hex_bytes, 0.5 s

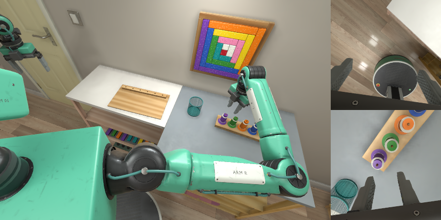R 353 581 492, 0 100 1, 41 1 -91, 38. L -625 458 615, 0 100 0, 98 0 17, 110. Base. Camera 753, 2 77 63, 100 -2 0

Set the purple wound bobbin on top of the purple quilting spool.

796CEB650800800800A6B800800800800800800000800800800
